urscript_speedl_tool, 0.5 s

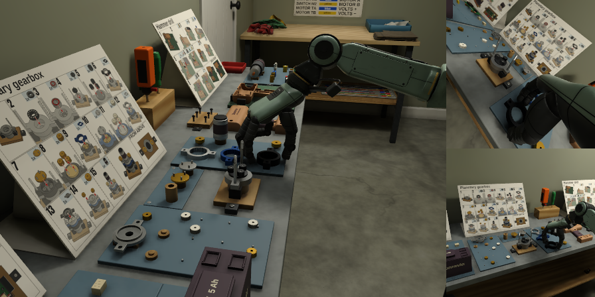R 106 416 879, 1 100 0, -99 0 -13, 64, tips 20 14 149, 31 98 150, 8 98 150, -13 48 79. Camera 437, 0 42 91, 100 0 0

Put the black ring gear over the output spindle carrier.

speedl(in_tool([0.000, 0.000, 0.000, 0.00, 0.00, 0.00]), a=5)
rq_move(136)
set_thumb([0.000, 0.010, 0.000])
set_index([0.000, -0.010, 0.000])
set_middle([0.000, -0.010, 0.000])
set_ring([0.000, 0.000, 0.000])
